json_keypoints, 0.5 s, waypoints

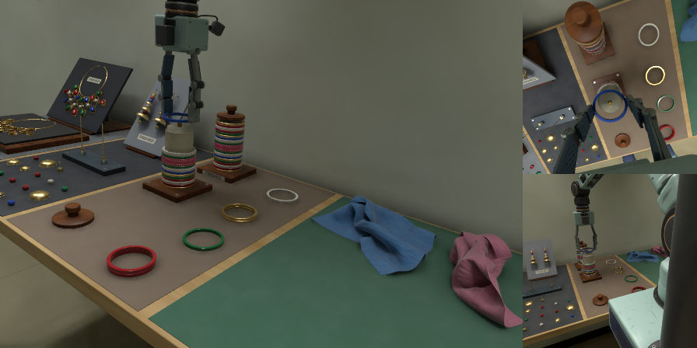R 601 97 182, 1 -1 -100, -4 -100 1, 71. Base. Camera 14 -524 355, 78 53 -34, 59 -80 9
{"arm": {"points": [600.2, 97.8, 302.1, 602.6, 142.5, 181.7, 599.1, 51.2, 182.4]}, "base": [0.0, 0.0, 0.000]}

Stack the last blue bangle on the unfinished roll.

{"arm": {"points": [600.8, 97.7, 272.4, 603.0, 139.7, 152.1, 599.8, 53.9, 152.7]}, "base": [-0.1, 0.0, 0.000]}
